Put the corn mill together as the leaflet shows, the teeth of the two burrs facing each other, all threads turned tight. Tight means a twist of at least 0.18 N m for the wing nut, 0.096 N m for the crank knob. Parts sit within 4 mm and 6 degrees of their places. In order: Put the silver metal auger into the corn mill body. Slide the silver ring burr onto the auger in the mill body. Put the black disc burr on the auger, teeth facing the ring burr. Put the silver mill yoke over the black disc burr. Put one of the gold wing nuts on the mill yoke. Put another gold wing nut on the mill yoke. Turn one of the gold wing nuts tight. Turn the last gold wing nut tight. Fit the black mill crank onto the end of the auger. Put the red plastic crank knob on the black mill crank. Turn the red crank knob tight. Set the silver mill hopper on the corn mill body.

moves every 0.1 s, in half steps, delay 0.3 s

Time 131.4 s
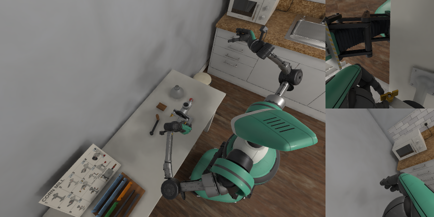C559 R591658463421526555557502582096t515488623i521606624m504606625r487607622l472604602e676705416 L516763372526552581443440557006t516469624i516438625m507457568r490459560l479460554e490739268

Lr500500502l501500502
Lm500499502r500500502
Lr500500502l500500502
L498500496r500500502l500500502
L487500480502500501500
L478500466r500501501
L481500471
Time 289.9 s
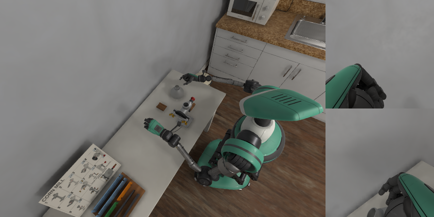C559 R518779483412521457456500590033t515513624i515580625m506543575r490540566l478539559e648765448 L455733366439553559552583479000t521456580i517452624m506456575r490460566l478461559e543783289

R497502498
R486512492
R472524484499502502500
R461534476
R456538475
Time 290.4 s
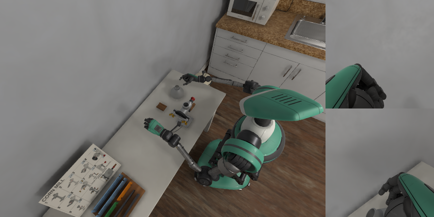C559 R518779484412521457456500590033t515513624i515580625m506543574r490540566l478539559e648766447 L455733366439553559552583479000t521456580i517452624m506456575r490460566l478461559e543783289

R459536477
R466530482
R480518490
hold
hold
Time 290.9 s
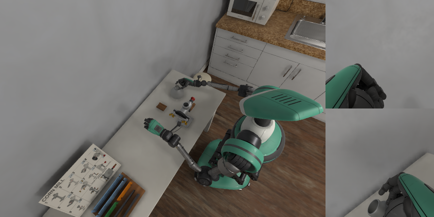C559 R508788478412520458457500590033t515513624i515580625m506543574r490540566l478539559e638772442 L455733366439553559552583479000t521456580i517452624m506456575r490460566l478461559e543783289

hold
hold
R503500500501500498500t500503500i500497500
R506502499t500505500i500495500
R506502499i500495500
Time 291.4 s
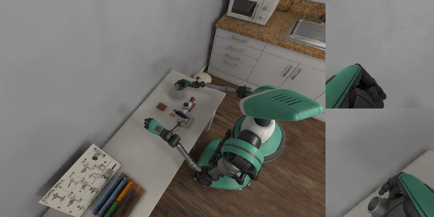C559 R506789478411520458457500590033t515513624i515580625m506543574r490540566l478539559e635773440 L455733366439553559552583479000t521456580i517452624m506456575r490460566l478461559e543783289

Rt500504500i500495500
Rt500504500i500495500
Rt500504500i500495500
Rt500504500i500495500
Rt500504500i500495500
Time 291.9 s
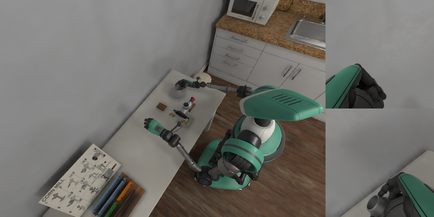C559 R507790477412521458457500590026t515518624i515575625m506543574r490540566l478539559e636773441 L455733366439553559552583479000t521456580i517452624m506456575r490460566l478461559e543783289

Rt500504500i499500500
Rt500501500i500498500
Rt501511497i502487497m500500498r500500499l501500499
Rt502522494i504476493m500500497r500500497l501500497
Rt502529490i504469489m500500497
Rm500500497r500500497
Rt502529490m500500497r500500497l500500498
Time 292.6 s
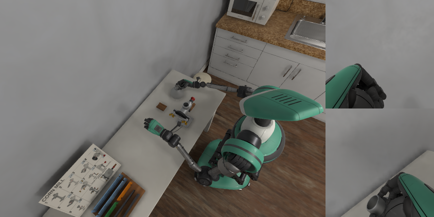C559 R507790477412521458457500590018t515524624i516570626m506543573r490540565l479539559e636773441 L455733366439553559552583479000t521456580i517452624m506456575r490460566l478461559e543783289

Rt503529490m500500497l500500498
R502500501m500500497r500500497l500501498
hold
Rm500500497r500501497l500501498
hold
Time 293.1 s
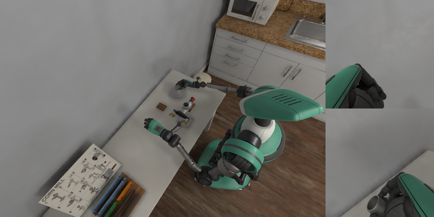C559 R507790477412521458457500590017t515524624i514569625m506543568r490540561l479540555e636773441 L455733366439553559552583479000t521456580i517452624m506456575r490460566l478461559e543783289

R500496500m500500497l500501498
R500476500
R500450500m500501498r500501499l500501498e513472527
R502420504502500504500e513482517
R505410504505502506500e512500501
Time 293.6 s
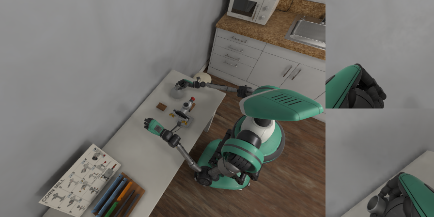C559 R507790477412521458457500590017t514525624i514569625m506543564r490541557l478541552e636773441 L455733366439553559552583479000t521456580i517452624m506456575r490460566l478461559e543783289

R511422508514506515500m500501499r499501499e514504498
R516444509522508524500e519496504
R518460513527510527500e522486514
R518462513527510527500e517484517
R516462512527510527500e512486514
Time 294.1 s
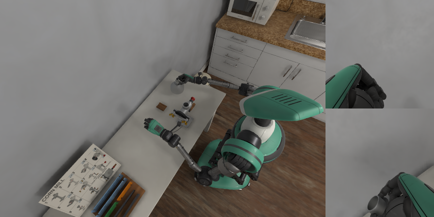C559 R508772479409518462460491591017t514525624i514569625m506545563r490542556l478542551e640770444 L455733366439553559552583479000t521456580i517452624m506456575r490460566l478461559e543783289

R516462509527508527500
R516464509527510527500
R516466509528510526500
R514468511528510526500
R513468510528510526500
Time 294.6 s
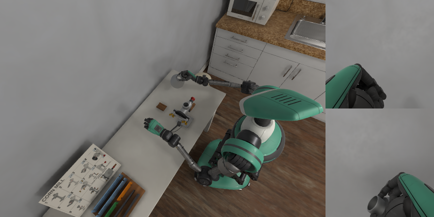C559 R512763482404505472473461588017t514525624i514569625m506545562r490542556l478542551e643767447 L455733366439553559552583479000t521456580i517452624m506456575r490460566l478461559e543783289

R511468508529510524500
R510468507531510525500
R510470507531510525500
R510470507531510523500
R509470504531510523500
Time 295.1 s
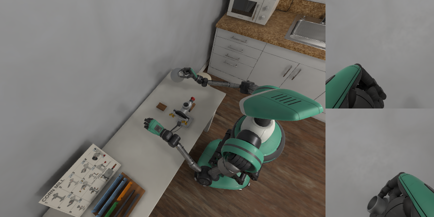C559 R516754485402491480491436576018t515524624i514569625m506545562r490542556l478542551e641767447 L455733366439553559552583479000t521456580i517452624m506456575r490460566l478461559e543783289

R509472504531510523500
R508474503532510521500
R506474502533512519500
R504474501533512519500
R503474500533512519500
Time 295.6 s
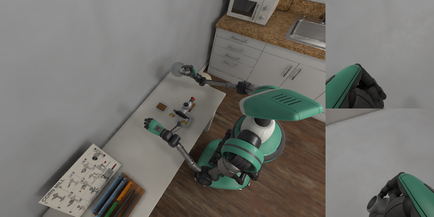C559 R518747487404477484511418556018t516524624i514569625m506545562r490542556l478542551e634766446 L455733366439553559552583479000t521456580i517452624m506456575r490460566l478461559e543783289

R502476497533512519500
R504478495534512518500
R502478494535512516500t499530490r500501500
R500476493534514515500
R499478492535514513500
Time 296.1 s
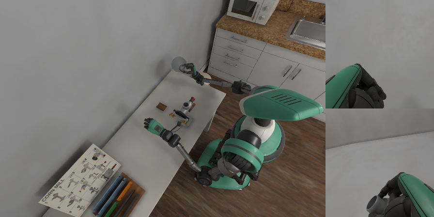C559 R519741487407466486529409529018t517524624i514568625m506545562r490542556l478542550e625764446 L455733366439553559552583479000t521456580i517452624m506456575r490460566l478461559e543783289

R498480489536514512500
R498480486536516512500t497530489
R497482483534516511500
R497482480534518508500
R497480478535518506500
